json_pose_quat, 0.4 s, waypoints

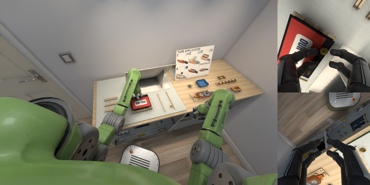R 471 -325 92, 0 0 -100, 6 100 0, 15, tips 19 -15 146, 18 16 147, -18 15 147, -18 -16 146. L 510 168 79, -1 -1 -100, 50 87 -1, 27, tips 18 22 130, 18 -22 131, -18 -21 130, -18 22 131. Base. Head 16 54. Camera 103 20 748, 56 16 -81, 28 -96 0
{"right": {"position": [0.471, -0.325, 0.092], "rotation": [0.002, -0.031, -1.000, -0.001], "gripper": 0.015, "thumb": [0.019, -0.015, 0.146], "index": [0.018, 0.016, 0.147], "middle": [-0.018, 0.015, 0.147], "ring": [-0.018, -0.016, 0.146]}, "left": {"position": [0.510, 0.168, 0.079], "rotation": [0.002, -0.259, -0.966, 0.005], "gripper": 0.027, "thumb": [0.018, 0.022, 0.130], "index": [0.018, -0.022, 0.131], "middle": [-0.018, -0.021, 0.130], "ring": [-0.018, 0.022, 0.131]}, "base": [0.000, 0.000, 0.000], "head": [0.285, 0.950]}

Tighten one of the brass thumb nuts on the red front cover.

{"right": {"index": [0.018, 0.015, 0.146], "middle": [-0.018, 0.015, 0.146]}, "left": {"position": [0.511, 0.185, 0.079], "rotation": [0.004, 0.206, -0.978, 0.002], "index": [0.018, -0.022, 0.130], "middle": [-0.018, -0.022, 0.130]}}
